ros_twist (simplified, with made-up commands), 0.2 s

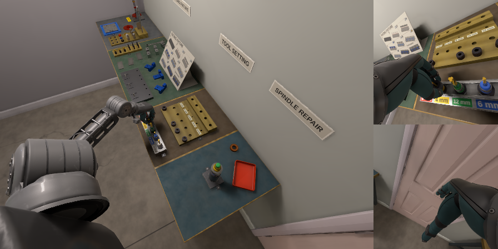R 344 -400 484, 0 0 -100, 100 0 0, 96, tips 15 -12 123, 21 106 124, 4 106 125, -13 107 122. L 247 612 68, -1 0 -100, -88 -48 0, 18, tips 16 -29 125, 24 -62 126, 6 -62 125, -10 -40 58. Base. Head 63 56. Camera 192 64 783, 25 50 -83, 89 -45 0

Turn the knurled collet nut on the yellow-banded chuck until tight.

right_twist: {linear: {x: 0.000, y: 0.000, z: 0.000}, angular: {x: 0.00, y: 0.00, z: 0.00}}
right_gripper: {position: 0.096}
right_thumb: {thumb_x: 0.000, thumb_y: 0.000, thumb_z: 0.000}
right_index: {index_x: 0.000, index_y: 0.000, index_z: 0.000}
right_middle: {middle_x: 0.000, middle_y: 0.000, middle_z: 0.000}
right_ring: {ring_x: 0.000, ring_y: 0.000, ring_z: 0.000}
left_twist: {linear: {x: -0.002, y: 0.001, z: 0.000}, angular: {x: -0.01, y: -0.01, z: -1.91}}
left_gripper: {position: 0.003}
left_thumb: {thumb_x: 0.000, thumb_y: 0.000, thumb_z: 0.000}
left_index: {index_x: 0.000, index_y: 0.000, index_z: 0.000}
left_middle: {middle_x: 0.000, middle_y: 0.000, middle_z: 0.000}
left_ring: {ring_x: 0.000, ring_y: 0.000, ring_z: 0.000}
cmd_vel: {linear: {x: 0.000, y: 0.000}, angular: {z: 0.00}}
head: {pan: 0.00, tilt: 0.00}
